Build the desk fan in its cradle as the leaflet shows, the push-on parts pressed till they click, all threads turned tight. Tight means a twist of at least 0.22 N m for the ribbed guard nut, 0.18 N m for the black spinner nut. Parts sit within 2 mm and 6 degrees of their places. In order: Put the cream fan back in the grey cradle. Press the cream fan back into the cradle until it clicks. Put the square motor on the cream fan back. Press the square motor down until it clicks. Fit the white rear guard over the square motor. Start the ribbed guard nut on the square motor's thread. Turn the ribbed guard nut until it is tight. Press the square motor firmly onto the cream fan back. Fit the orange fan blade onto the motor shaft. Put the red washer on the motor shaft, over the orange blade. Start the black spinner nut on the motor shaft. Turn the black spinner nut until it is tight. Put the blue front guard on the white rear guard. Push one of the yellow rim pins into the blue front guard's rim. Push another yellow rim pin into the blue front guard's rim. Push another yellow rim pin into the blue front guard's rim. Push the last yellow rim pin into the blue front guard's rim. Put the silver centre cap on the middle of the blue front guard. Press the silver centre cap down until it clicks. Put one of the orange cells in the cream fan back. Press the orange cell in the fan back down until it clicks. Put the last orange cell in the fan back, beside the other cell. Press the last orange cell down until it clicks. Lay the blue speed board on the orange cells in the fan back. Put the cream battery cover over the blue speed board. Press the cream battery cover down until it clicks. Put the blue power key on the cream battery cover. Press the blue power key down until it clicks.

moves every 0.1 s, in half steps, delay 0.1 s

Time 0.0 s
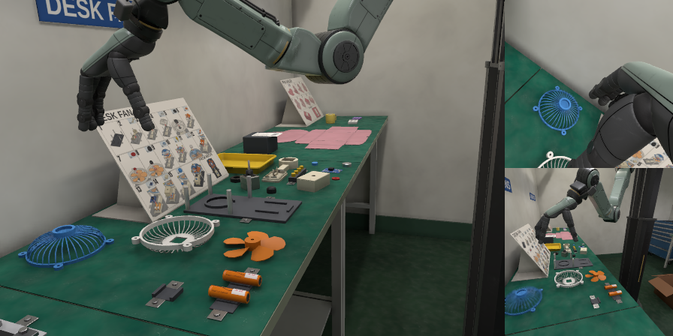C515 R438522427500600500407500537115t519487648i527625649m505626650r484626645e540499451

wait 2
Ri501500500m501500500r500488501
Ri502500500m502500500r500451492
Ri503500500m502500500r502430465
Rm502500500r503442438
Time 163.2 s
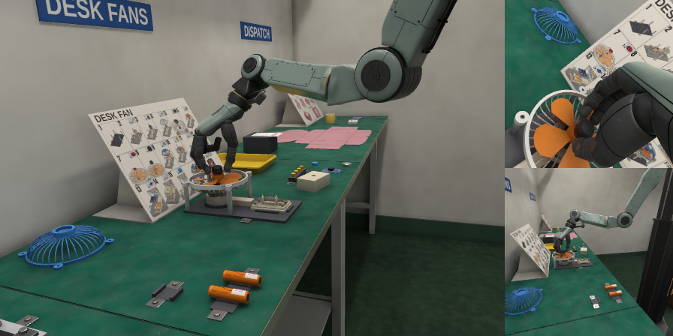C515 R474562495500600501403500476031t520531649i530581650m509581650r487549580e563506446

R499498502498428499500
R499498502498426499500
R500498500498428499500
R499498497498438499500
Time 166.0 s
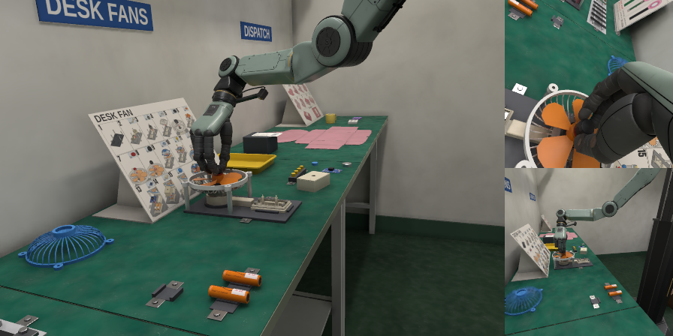C515 R474562495501600500427500431019t520537649i530576649m508574650r487550571e550494460

R498500499500574500500i500495499m500493498r500501497
R498500499502578501500
R501500498501574503500i499495499m499493497r500501498
R501500498501570503500r500501499
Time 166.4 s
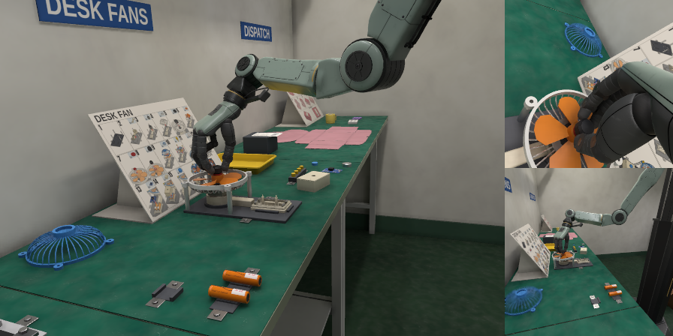C515 R474562495500600499403500475019t520537649i531575650m508574650r487551568e563506447

R498500499502568501500
R497500501503566499500
R499500502502562501500
R500500500502560501500
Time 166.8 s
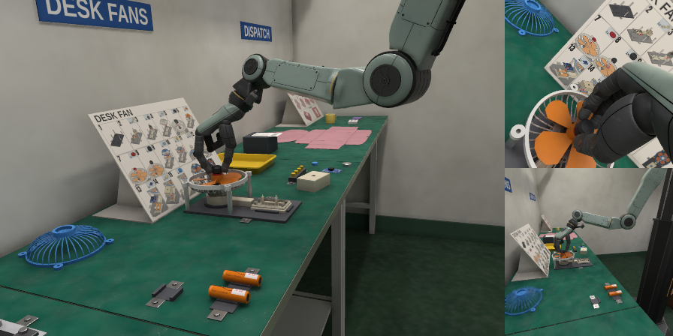C515 R474562495500600499403500525019t520537649i531575650m508574650r487551567e569511437

R500500500502558501500
R499500502503558499500
R499500502501558498500
R497500501501558498500
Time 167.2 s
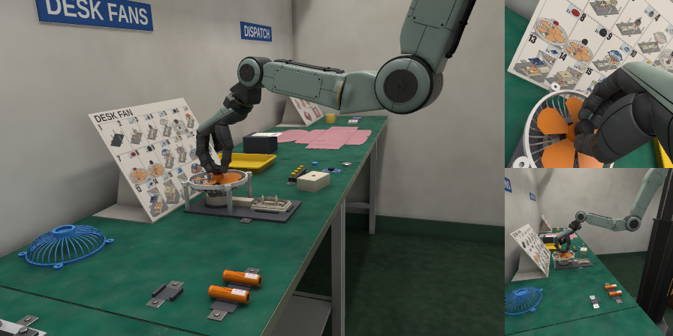C515 R475562495500600499427501568019t520537649i531575650m508574650r487551567e571513431

R497500501503558499500
R500500500503558499500
R500500500500558500500
R499500502500562500500
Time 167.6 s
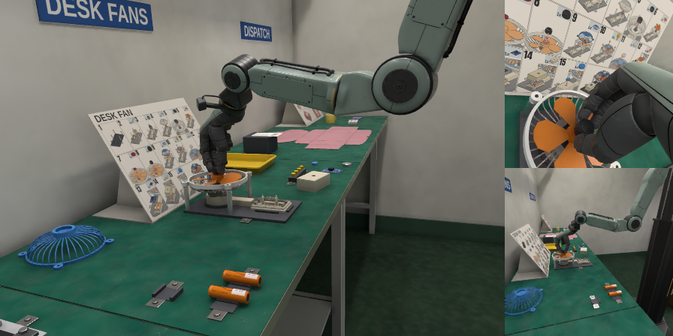C515 R474562495499600499464500593019t520537649i531575650m508574650r487551567e567512429

R499500502501566498500
R500500500501566498500
R500500500499570497500
R499500502499574497500
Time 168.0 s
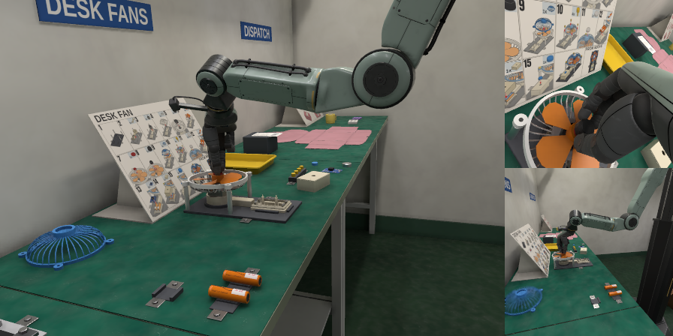C515 R475562495499600500509500600019t520537649i531575650m508574650r487551567e556507431

R499500502499576497500
R500500500499576497500
R502500501499574497500
R502500501498568499500
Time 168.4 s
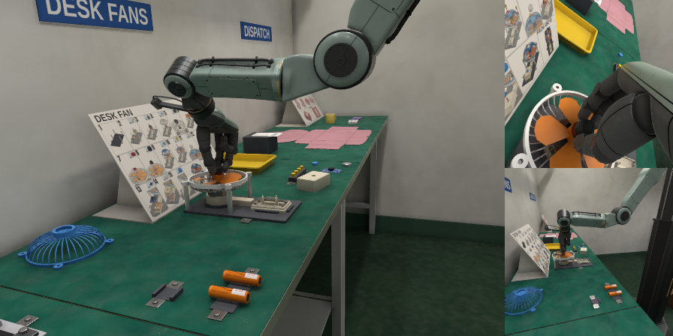C515 R474562496499600501562500579019t519536649i531575650m508574650r487551567e539497436

R502500501498558499500
R502500501498550499500
R502500501497548498500
R502500501497536498500
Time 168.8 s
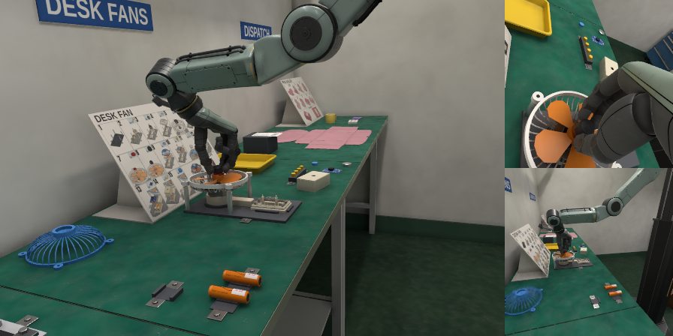C515 R474562496499600501590500545019t519537649i531575650m508574650r487551567e526484443

hold
hold
R503500499498498499500t501511498i499496499
R503500499500496500500t500505499i500498500m500497499
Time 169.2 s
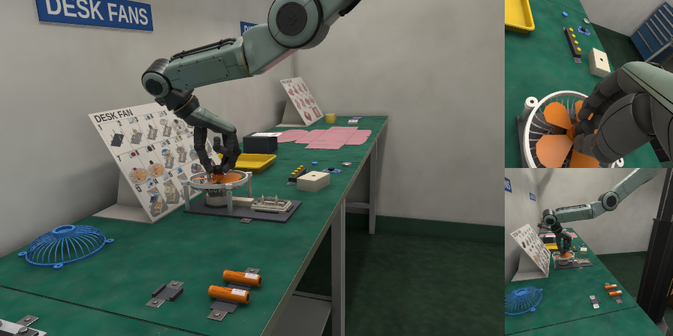C515 R475562496500600500591500542019t519536649i531575650m508574650r487551567e524481445

R501500498500496500500t499500500i500501500m500501500
Rt500500499
R500500500498494499500t500499500i500501500m500501500
R500500500500484500500i500501500m500501500
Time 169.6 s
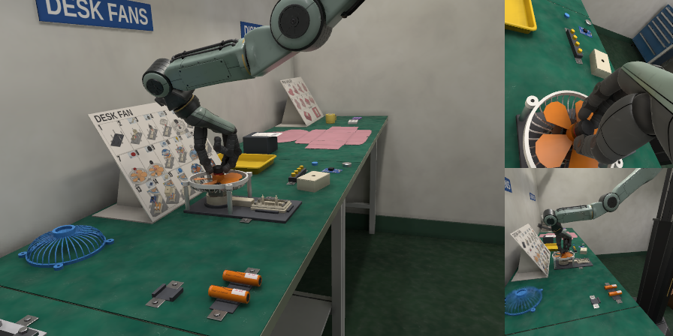C515 R475562496500600500589500545022t519534649i531577650m508575650r487551567e525483444

R500500500500466500500t500498500i500502500m500502500
R500500500500450500500t500496500i500504500m500506500r500499502
R500500500500444500500m500505500r500498506
R501500498502438501500t500498500r500499506
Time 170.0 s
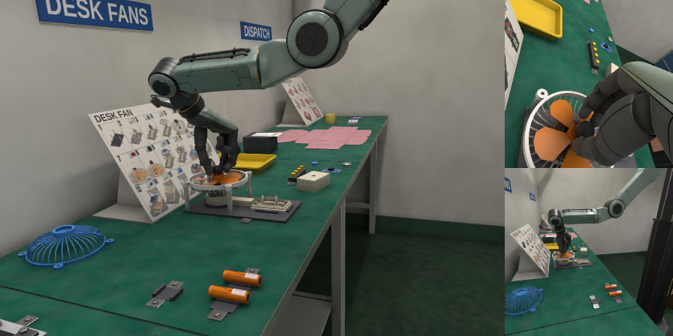C515 R474562496500600499565501576031t519531649i531580650m508581650r487550571e535494438

R500502500502428501500r500499507
R500502500502422501500t501501500r500499506
R500500500502422501500r500499505
R500500500502424501500
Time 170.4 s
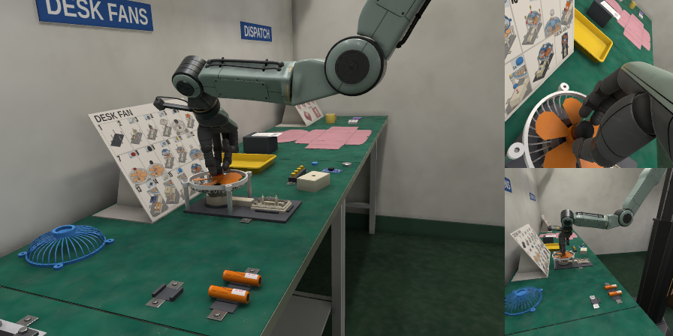C515 R475562496501600500519500598031t520531649i531581650m508581650r487549578e552506432

R500502500499426502500
R500502500499430502500
R498500499501434503500
R500500500501436503500
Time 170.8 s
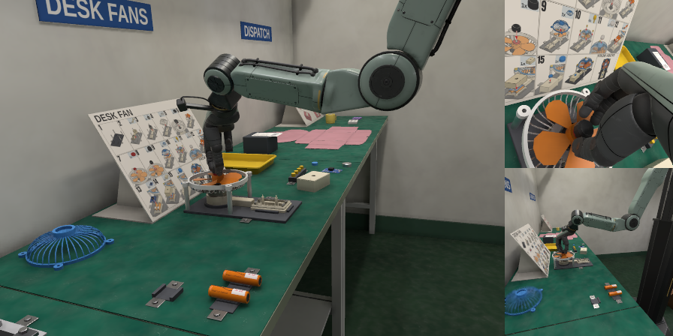C515 R474562495501600500460500592030t520531649i531581650m508581650r487549579e565511429

R500500500499440502500
R499500502499442502500
R499502502499444502500
R500500500499444502500
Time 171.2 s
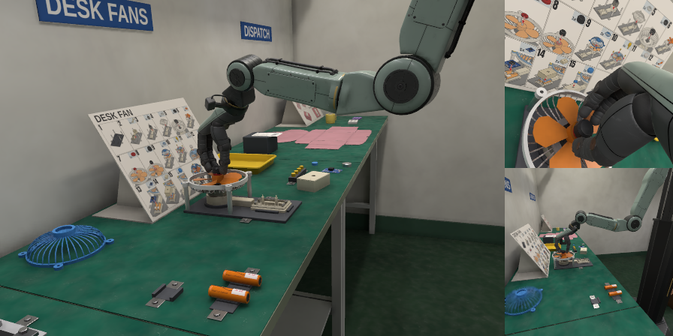C515 R474562496501600500428500570030t520531649i531581650m508581650r487549579e570512430

R498500499499444502500
R497500501499444502500
R499500502497442501500
R500500500497440501500
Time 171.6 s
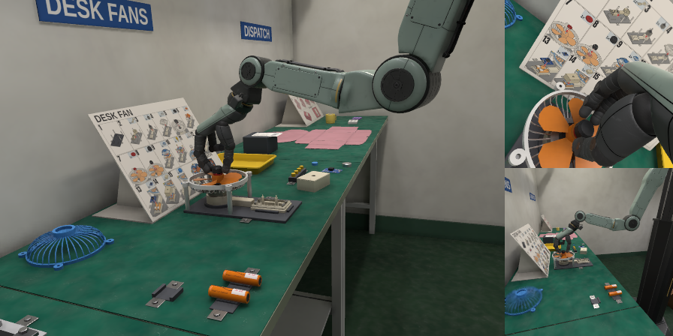C515 R474562495501600501405500532030t520531649i531581650m508581650r487549579e570511435

R500500500497440501500
R500500500497440501500
R499498502497436501500
R500500500498432499500
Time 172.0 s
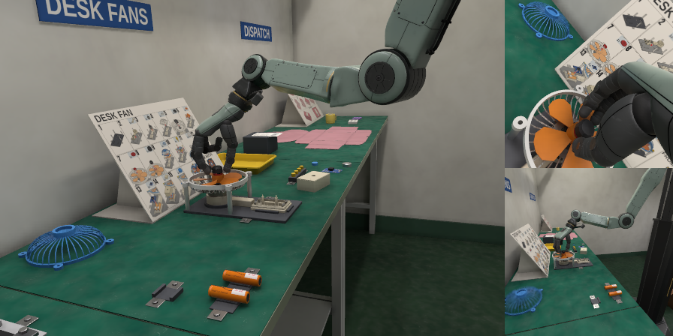C515 R474562495500600501401500485030t520531649i531581650m508581650r487549579e565507444

R500500500498428499500
R500500500498426499500
R500498500498426499500
R500498500498432499500
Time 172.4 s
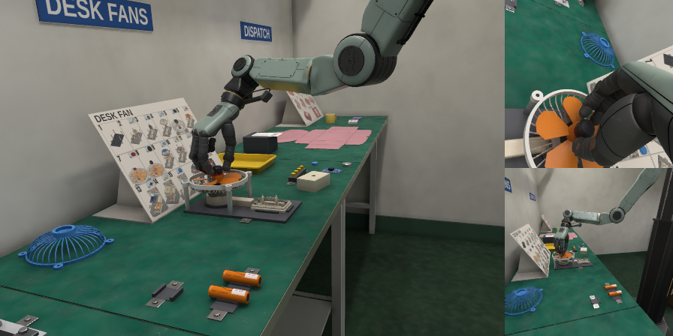C515 R474562495500600501428500430030t520531649i531581650m508581650r487549579e554498457

R500498500498442499500
R500498500498448499500
R500498500498450499500
R500498500499462497500
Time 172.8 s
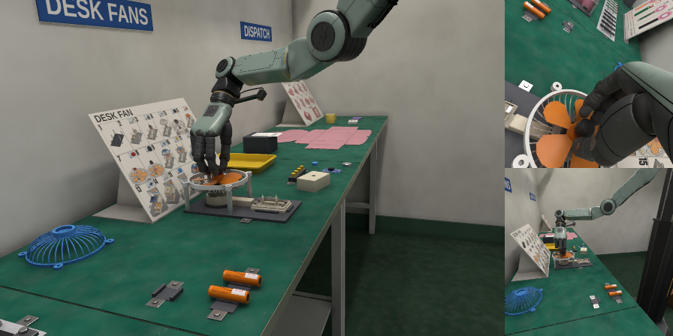C515 R474562495499600500457500409030t520531649i531581650m508581650r487549579e542485466

R500498500
R501498498500496500500
hold
hold
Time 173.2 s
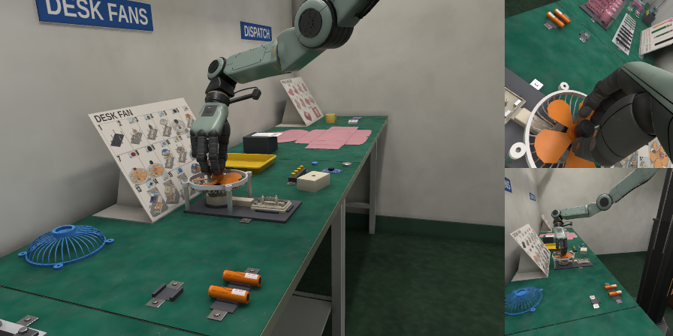C515 R475562495500600500465500406030t520531649i531581650m508581650r487549579e540481468

R500500500500504500500t500505500i500497500m500496500
R499500502500506500500t500506500i500495500m500495500
R500500500t500506500i500495500m500495500
Rt500501500i500495500m500495500
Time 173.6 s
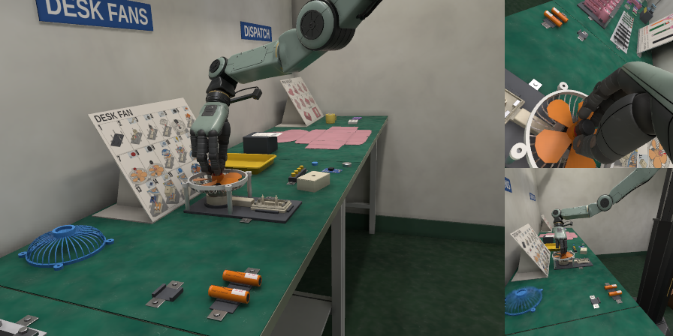C515 R474562495500600500462500407022t520536649i531577650m508577650r487549579e540482468

Ri500499500m500494500
Rt500506498i500498499m500499499
Rt501512497i499497499m500499498r500500497
hold
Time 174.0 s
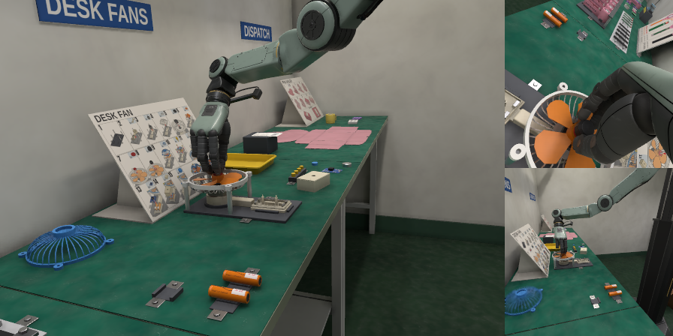C515 R474562495500600500462500407020t520537649i531576650m508576650r487549578e541482467

R500500500500502500500i499496499m500497499r500500496
Rt500508498m500496499r500500497
R500500500500506500500r500500497
R498500499500516500500t501509498r500500497
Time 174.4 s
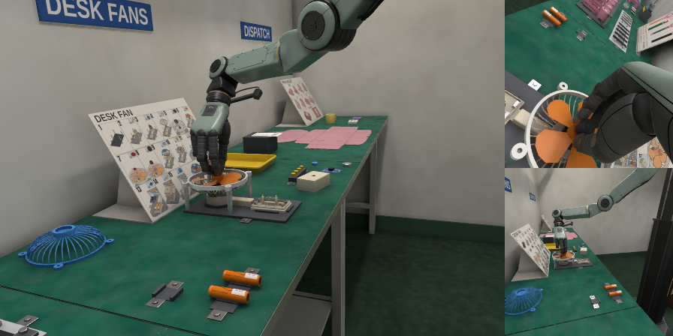C515 R474562495500600500460500408020t519537649i531576650m508576650r487549574e541483467

R500500500500534500500r500501497
R500500500500550500500t502510498i499495499m500495498r500501497
R501500498500556500500r500501497
R498500499500562500500t502512497i499494498m500494498r500501497
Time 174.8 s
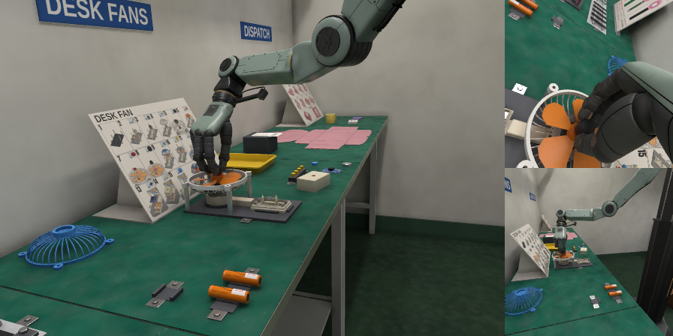C515 R474562495501600500428500431020t519537649i530576650m508576650r487550570e550494460

R500500500500572500500
R500500500502576501500r500501498
R500500500502574501500r500501499
R500500500502572501500
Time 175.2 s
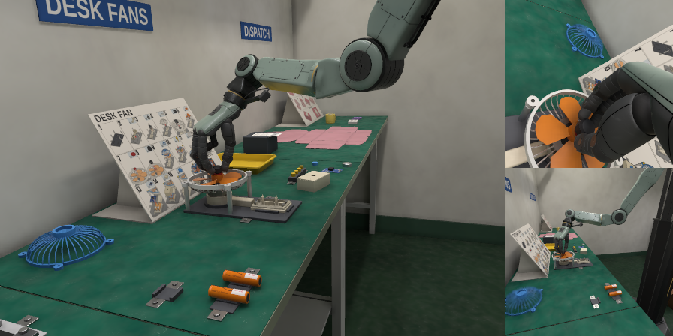C515 R474562495501600499402501480019t519537649i531575650m508575650r487551567e562505447

R498500499502568501500
R498500499502564501500
R500500500502562501500
R499500502502560501500
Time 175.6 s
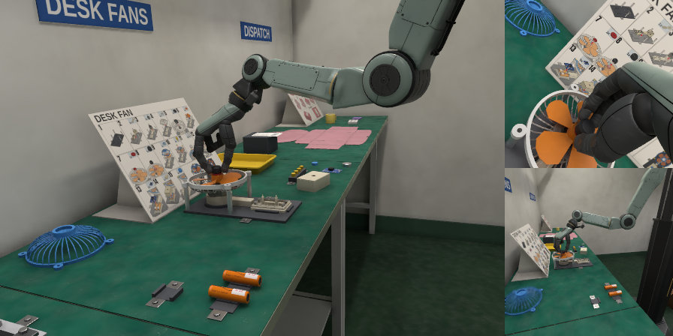C515 R474562495500600499404500529019t519537649i531575650m508575650r487551567e569511437

R499500502502558501500
R499500502503556499500
R499500502501558498500
R497500501501558498500
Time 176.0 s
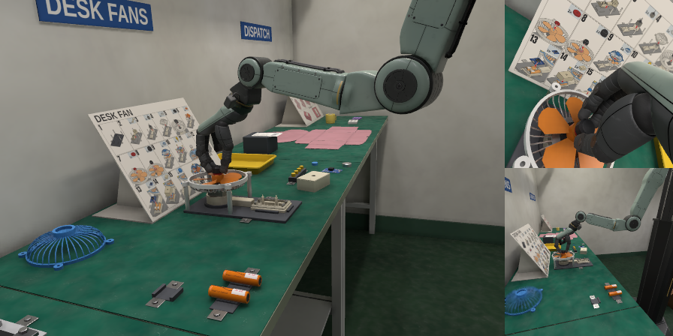C515 R474562495500600499426501568019t519537649i531575650m508575650r487551567e571512431

R499500502503558499500
R499500502503558499500
R499500502500558500500
R499500502500562500500
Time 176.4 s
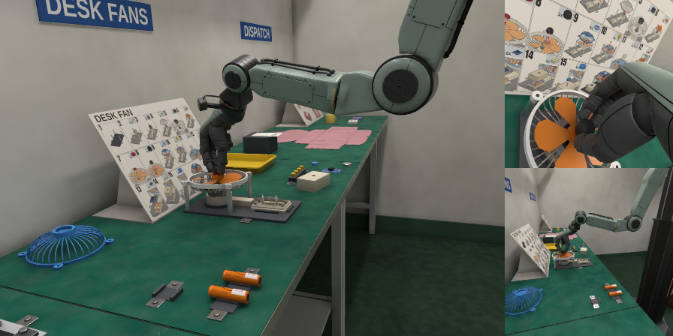C515 R474562495499600499457500590019t519537649i530575650m508575650r487551567e567512429

R499500502501566498500
R499500502499566497500
R500500500499570497500
R500500500499574497500
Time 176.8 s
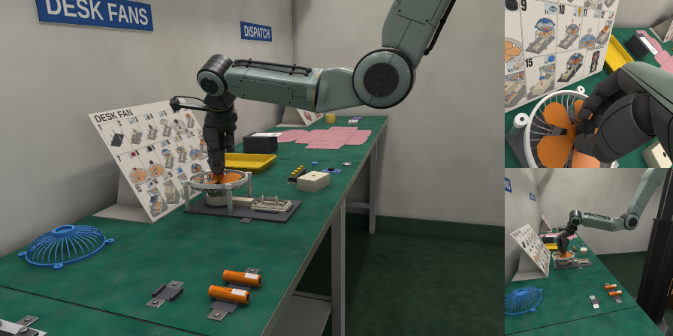C515 R474562495499600500515500599019t519537649i531575650m508575650r487551567e556508431

R502502501499576497500
R502500501499576497500
R502500501499574497500t503513497i500495499
R502500501499568497500
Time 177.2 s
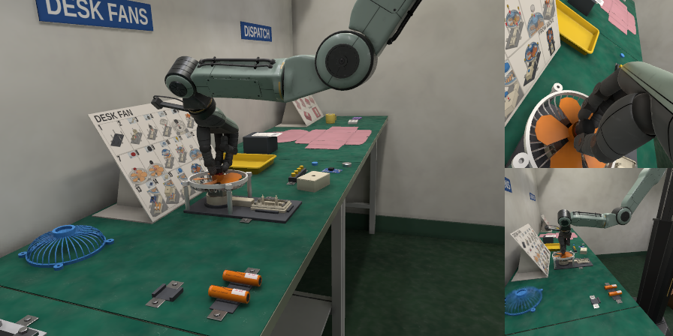C515 R474562496498600501560500580019t519537649i531575650m508575650r487551567e540498436

R502500501498558496500
R502500501497552498500
R503500499498550499500
R503500499498538499500
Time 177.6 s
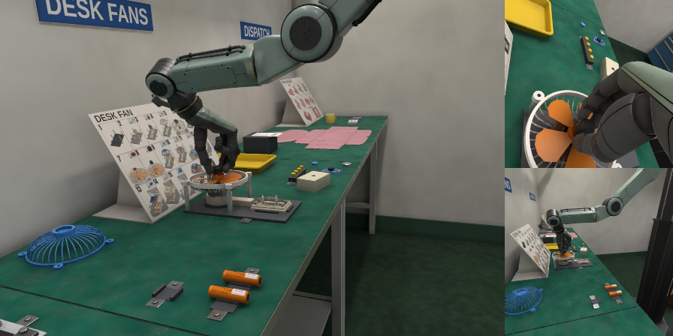C515 R474562496499600501589500545019t520537649i531575650m508575650r487551567e527485443

hold
hold
hold
hold
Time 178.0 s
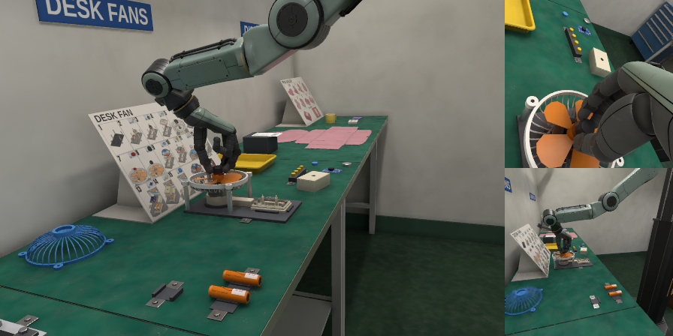C515 R474562495499600500591501542019t520537649i531575650m508575650r487551567e524482445

Rt502510497i499496499m500496498
R502500501499496497500t501504499i500499499m500498499
Rt500499500i500501500m500501500
R502500501500498500500
R502500501500494500500i500501500m500501500
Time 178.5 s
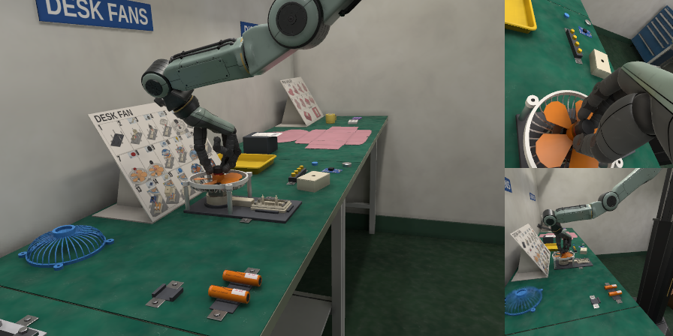C515 R474562496500600500590500544022t520535649i531576650m508576650r487551567e524482445

R500500500500484500500t500499500i500501500m500501500
R500502500500468500500t500498500i500503500m500503500
R500500500502452501500t500495499i500505500m500506500r500499503
R501500498502446501500m500504500r500499506
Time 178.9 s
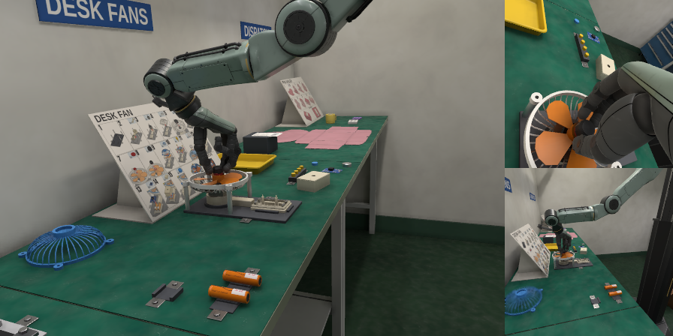C515 R474562496500600500581500559026t520533649i531578650m508578650r487551567e532490440

R501500498500440500500t500498499i499502500r500499506
R498500499500430500500t499500500r500499507
R500502500501422503500r500499506
R500502500501422503500t500501500r500499505
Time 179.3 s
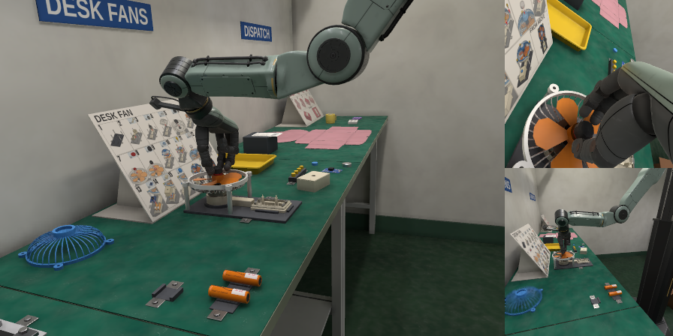C515 R474562496500600499535501594032t519530649i531581650m508581650r487549577e547503433

R500500500502422501500t500501500
R498500499502424501500
R500500500501430503500
R500500500499434502500
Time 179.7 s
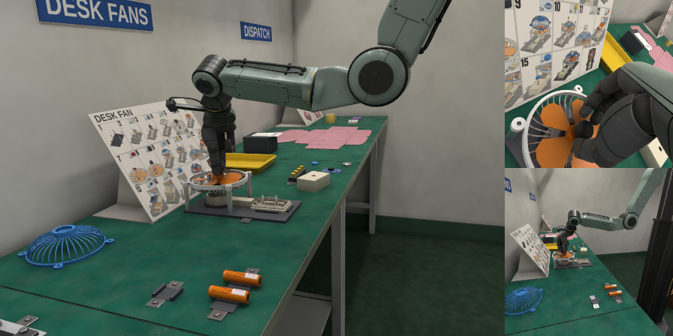C515 R474562495501600500479500598031t519531649i530581650m508581650r487549579e562510430

R500500500499438502500
R500500500499440502500
R499502502499442502500
R499502502499444502500
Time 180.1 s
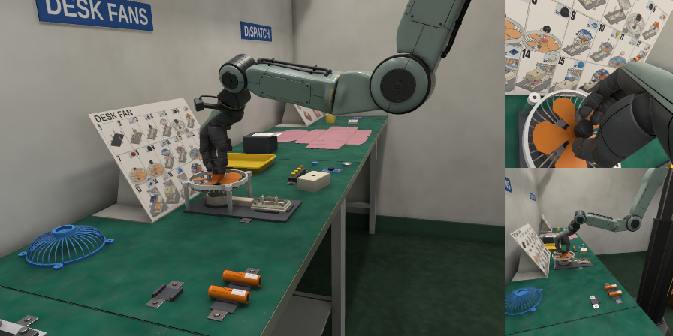C515 R475562496501600500437501578031t520531649i530581650m508581650r487549579e569512430

R498500499499444502500
R498500499499442502500
R499500502499442502500
R499498502499444502500
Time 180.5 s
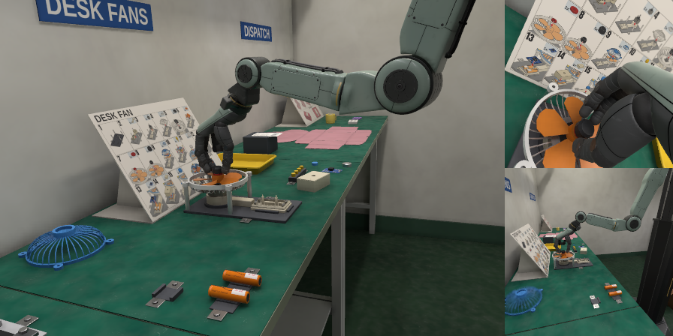C515 R474562495501600501412500548031t520531649i530581650m508581650r487549579e571512433

R500500500497442501500
R500500500497440501500
R499500502497440501500
R499500502497436501500
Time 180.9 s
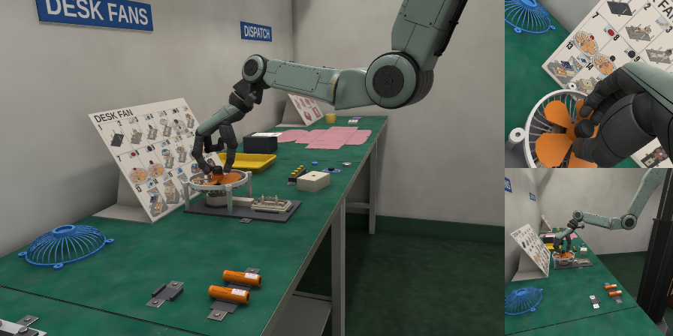C515 R474562495500600501400500499031t520531649i530581650m508581650r487549579e567509441

R500500500498432499500
R500498500498428499500
R500498500498428499500
R498498499498428499500
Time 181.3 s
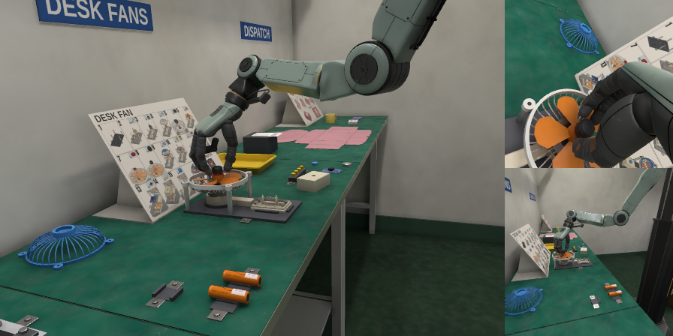C515 R474562495500600501411500454031t520531649i530581650m508581650r487549579e557501453

R500498500498430499500
R500498500498440499500
R500498500498448499500
R500498500499450497500
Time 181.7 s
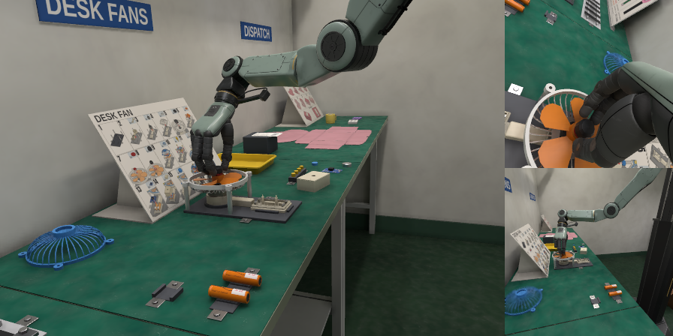C515 R474562495499600501444500417031t520531649i530581650m508581650r487549579e546489464

R498498499499460497500
R500498500498480499500
hold
hold
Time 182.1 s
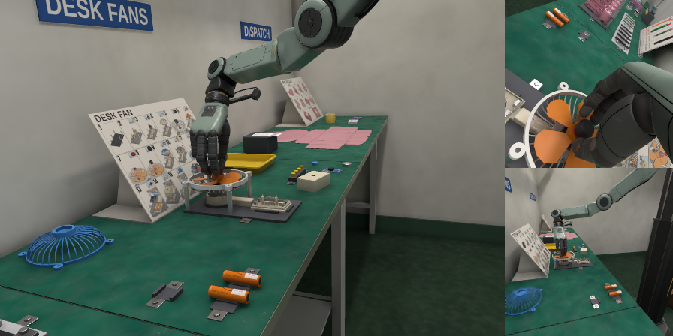C515 R474562495500600500465500406031t520531649i530581650m508581650r487549579e539481468

hold
hold
R498500499500502500500t500501500i500499500m500498500
R498500499500504500500t500504500i500495500m500495500
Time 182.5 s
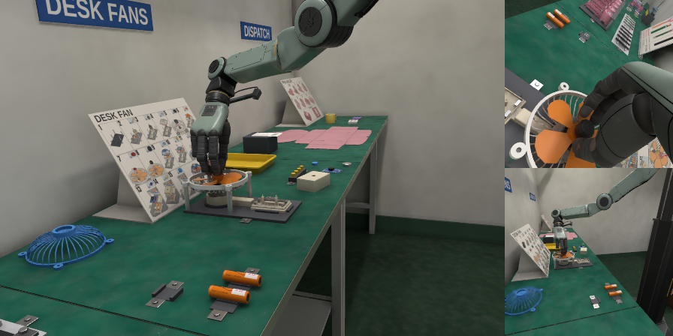C515 R474562495500600500464500407031t520531649i530581650m508581650r487549579e540481468

Rt500504500m500495500
R501500498500502500500t500504500i500495500m500495500
Rt500504500i500495500m500495500
Rt500499500i500495500m500494500
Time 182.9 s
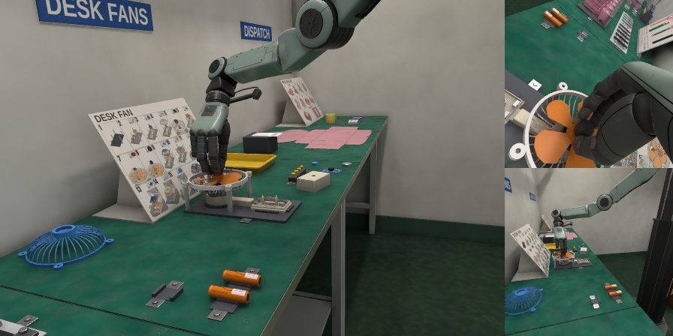C515 R474562495500600500462500407022t519534649i531575650m508575650r487549579e540482468

Rt500502499i500499499m500499499
Rt501508498i500499499m500498498r500500499
R500500500500502500500t501513497i499498499m500497498r500500496
Rt501513497i499496499
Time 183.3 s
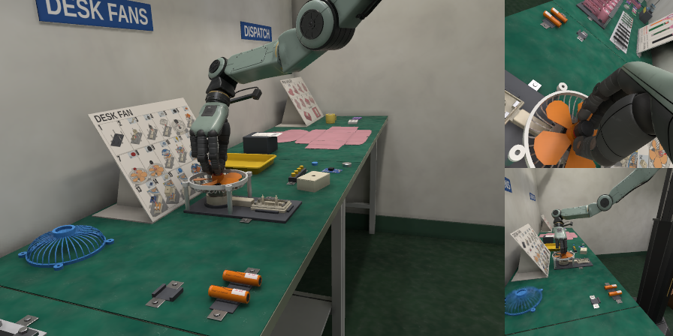C515 R474562495500600500462500408020t520535648i531575650m508574650r487549578e540482468

R500500500500506500500i499495499m499494498r500500496
R500500500500516500500r500500497
R500500500500534500500r500500497
R500500500500548500500r500501497
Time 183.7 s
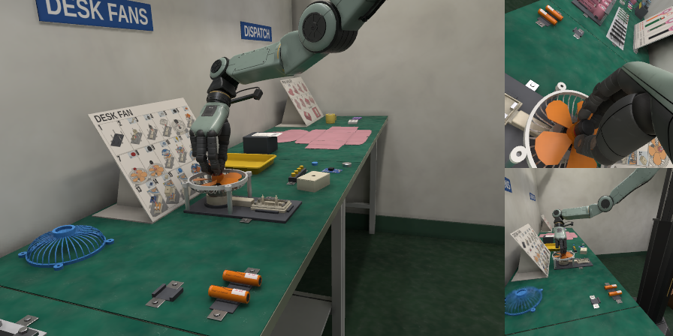C515 R474562495500600500449500414019t519536648i531575650m508574650r487549573e544487465

R501500498500554500500
R500500500502560501500r500501497
R500500500502570501500
R500500500500576500500r500501497
